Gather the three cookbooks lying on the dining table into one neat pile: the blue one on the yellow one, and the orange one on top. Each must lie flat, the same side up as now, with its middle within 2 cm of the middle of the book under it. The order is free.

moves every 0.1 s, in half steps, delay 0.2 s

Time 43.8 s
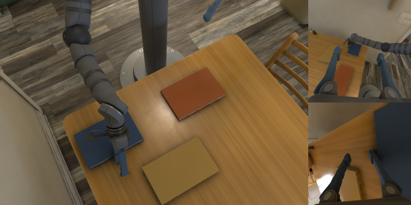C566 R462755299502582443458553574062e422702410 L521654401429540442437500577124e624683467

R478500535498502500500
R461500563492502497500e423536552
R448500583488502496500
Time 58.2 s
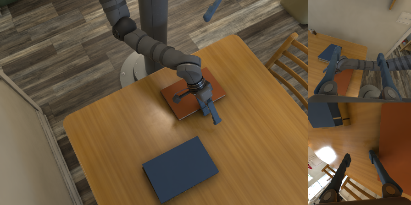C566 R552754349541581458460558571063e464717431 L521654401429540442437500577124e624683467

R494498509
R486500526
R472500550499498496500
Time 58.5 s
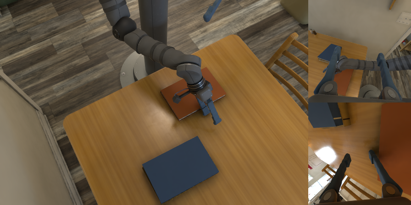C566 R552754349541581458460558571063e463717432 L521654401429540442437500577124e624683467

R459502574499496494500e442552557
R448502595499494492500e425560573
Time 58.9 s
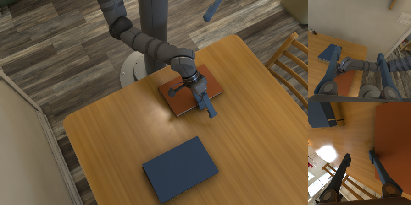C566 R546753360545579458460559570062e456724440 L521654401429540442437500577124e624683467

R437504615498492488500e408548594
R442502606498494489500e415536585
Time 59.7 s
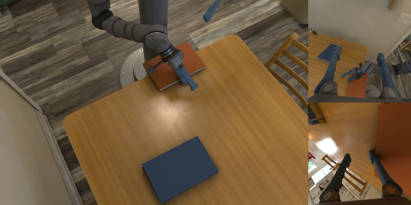C566 R531753386554574460462564567062e435734461 L521654401429540442437500577124e624683467

R497484508495500495500
R491466515487498492500
R483448530480496487500
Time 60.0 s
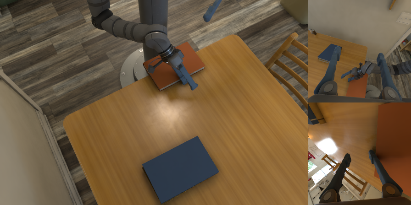C566 R531753386554574460462564567062e435735462 L521654401429540442437500577124e624683467

R474442544475494482500
R460456570473492479500e397498574
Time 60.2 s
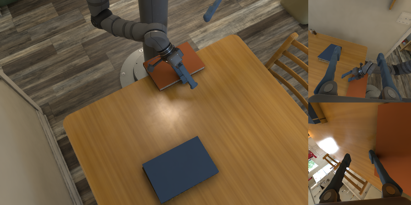C566 R531750388556571457464568564063e432735464 L521654401429540442437500577124e624683467

R446474593473492477500e369488594
R438486609475490478500
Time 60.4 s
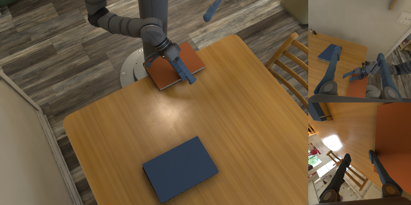C566 R528745392561564453466574558063e424735470 L521654401429540442437500577124e624683467

R434492617475488478500
R432492617475488478500
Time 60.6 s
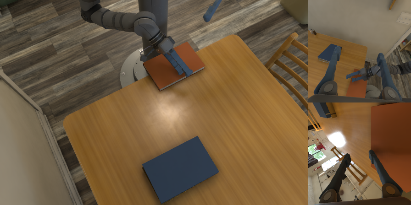C566 R525744397564559451469579553063e419735474 L521654401429540442437500577124e624683467

R432494617475488478500
R432496617475490478500
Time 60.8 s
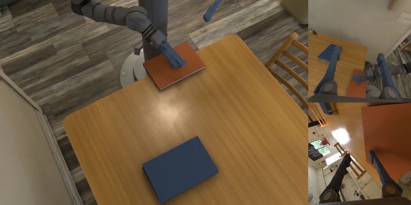C566 R518743409570549449473585545063e400730489 L521654401429539442437500577124e624683467

R437504611473490477500
R451524587469492477500
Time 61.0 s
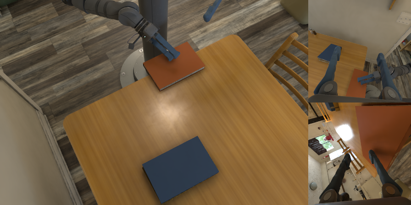C566 R514742417574543448476589540063e395726494 L521654401429539442437500577124e624683467

R466548559465494478500
R480568535463496478500
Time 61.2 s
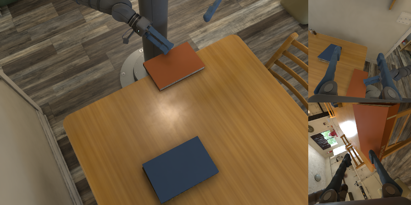C566 R507743428579532447482594531063e383716508 L521654401429539442437500577124e624683467

R491576519463498478500
R500572500467498480500e558530518
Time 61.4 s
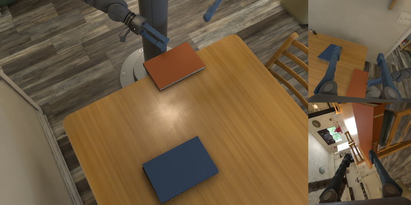C566 R504747433581521446488597520063e384714514 L521654401429540442437500577124e624683467

R511560484472500483500
R522538463484500489500
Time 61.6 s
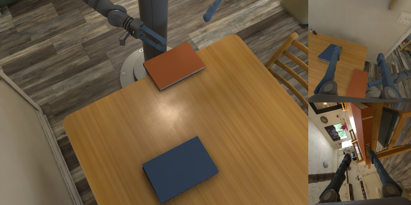C566 R504754434583510444494599510063e389716516 L521654401429540442437500577124e624683467

R530518450
R531506444
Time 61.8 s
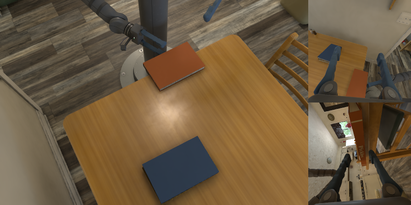C566 R505759432583502444499600501063e394720515 L521654401429540442437500577124e624683467

R529500448
R520500465
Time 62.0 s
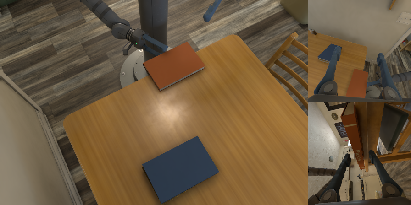C566 R507760428583499444500600499063e396723511 L521654401429540442436500577124e624683467

hold
hold
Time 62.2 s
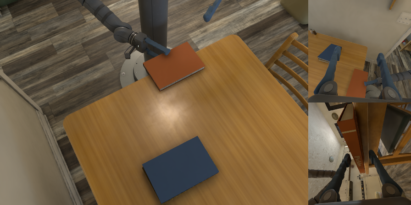C566 R510760424583499444500600500063e398724508 L521654401429540442436500577124e624683467

hold
hold
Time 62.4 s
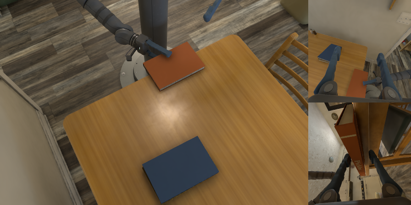C566 R510760422583500444500600500063e398725507 L521654401429540442437500577124e624683467

R500500500500500500460
R500500500500500500460
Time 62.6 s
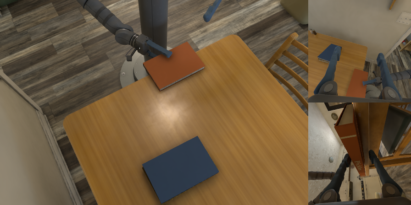C566 R511760422583500444500600500063e398725507 L521654401429540442437500577124e624683467

R500500500500500500460
hold
R500500500498500500460
R500500500498500500461
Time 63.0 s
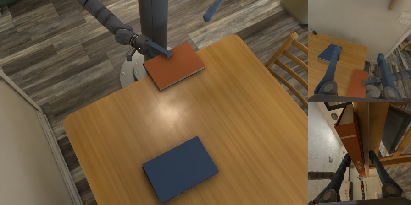C566 R511760422583500444500600500060e398725507 L521654401429540442437500577124e624683467

hold
hold
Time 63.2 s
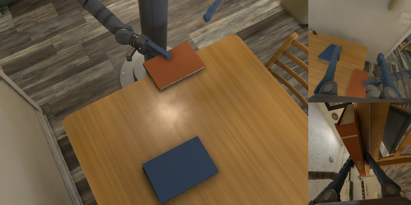C566 R511759422583499444501600499024e398725507 L521654401429540442437500577124e624683467

hold
hold
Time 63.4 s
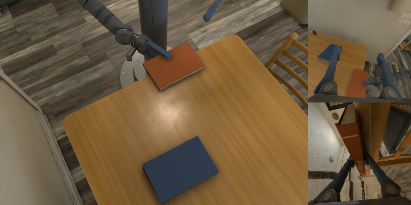C566 R511759422583499444501600499024e398725507 L521654401429540442437500577124e624683467

R498504500
R498486502
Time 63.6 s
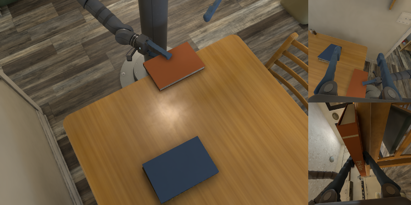C566 R511759422583499444501600499024e398725507 L521654401429540442437500577124e624683467

R498464502
R496432497
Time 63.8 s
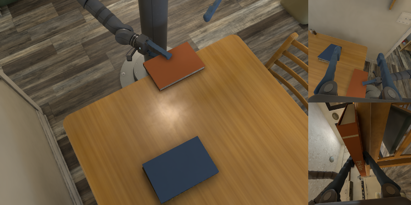C566 R511759422583499444501600500024e398725507 L521654401429540442437500577124e624683467

R498410486498500498500
R498412453498500498500
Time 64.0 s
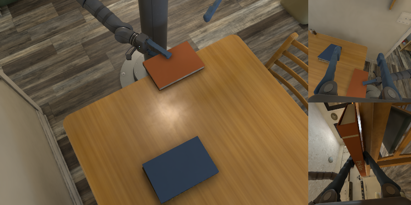C566 R510755422583501444499600500024e396723507 L521654401429540442437500577124e624683467

R497426418498500498500
R498444390498500500500
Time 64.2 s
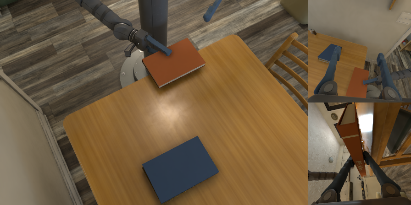C566 R510748420583502444499600501024e393723505 L521654401429540442437500577124e624683467

R496456378500502500500
R497462372
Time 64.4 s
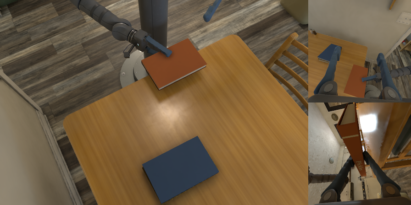C566 R510743411583502444499600501024e391724497 L521654401429540442436500577124e624683467

R497466370500504502500
R497466368
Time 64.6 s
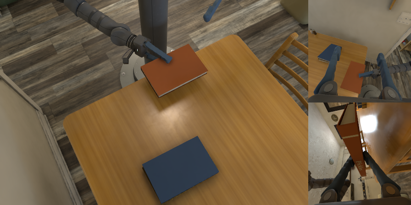C566 R510740401582503444498600502024e390724487 L521654401429540442436500577124e624683467

R497466370500504502500
R497466372
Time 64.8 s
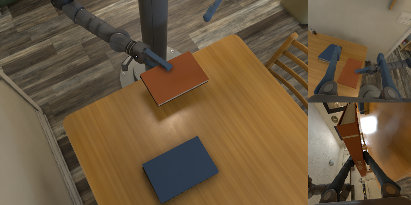C566 R509737390582504443497600502024e389724476 L521654401429540442436500577124e624683467

R496468378500502502500
R494474398
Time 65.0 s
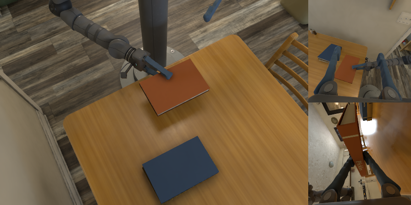C566 R509735379582504442497600503024e390723466 L521654401429540442436500577124e624683467

R496478422498502502500
R498486453
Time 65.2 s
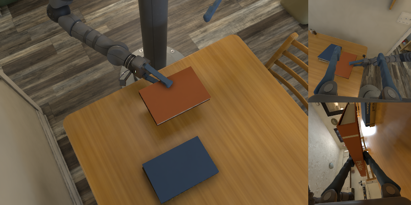C566 R509733371581505442496600503024e390722461 L521654401429540442436500577124e624683467

hold
hold
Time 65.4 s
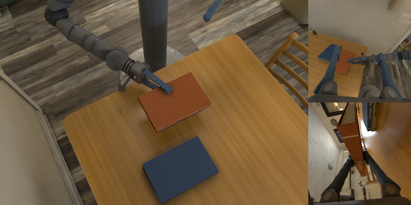C566 R509731364581506442495600503024e390720453 L521654401429540442436500577124e624683467

hold
hold
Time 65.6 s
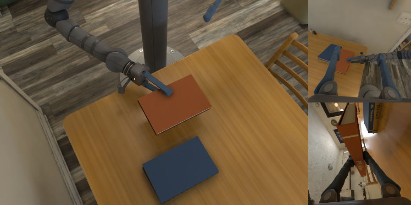C566 R509731363581506442495600503024e390719452 L521654401429540442437500577124e624683467

hold
R499498480496500497500
R499498455
R498498423
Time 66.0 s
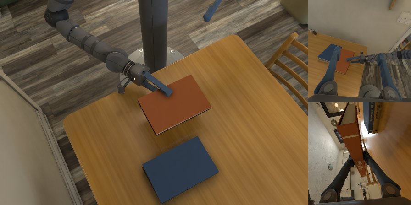C566 R509731363581506442495600503024e390719452 L521654401429540442437500577124e624683467

R496498398
R495498382
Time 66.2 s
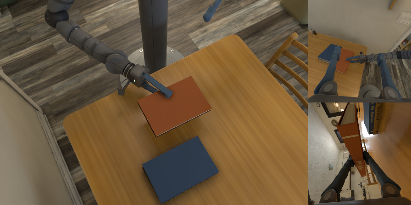C566 R509731359581505442496600502024e391718447 L521654401429540442436500577124e624683467

R492500373
R494504375e541464413
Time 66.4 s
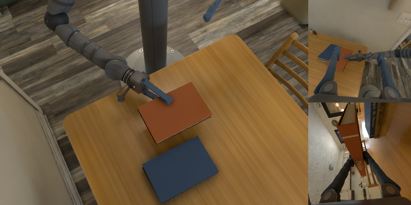C566 R509731350581504442496600502024e393715439 L521654401429540442436500577124e624683467

R493510379500504500500e549468423
R495524396e555476436
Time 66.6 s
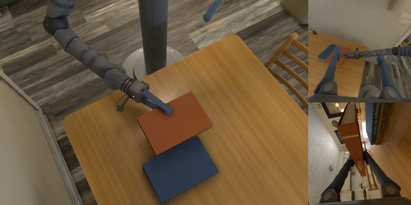C566 R508732339581504442496600502024e396711431 L521654401429540442436500577124e624683467

R496538412500502502500e557484449
R498546441500502502500e550494466
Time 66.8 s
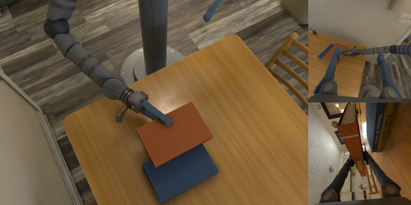C566 R508733331581504442496600502024e398709427 L521654401429540442436500577124e624683467

R500550465502502502500e541502482
R500548486502502502500e531510495
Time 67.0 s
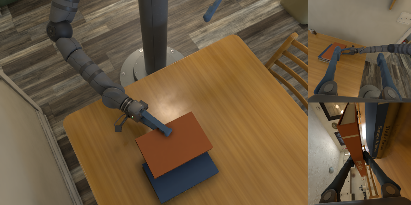C566 R507737322581505442496600503024e405707421 L521654401429540442436500577124e624683467

R499542494e524512500
R500528498500500502500e516508503
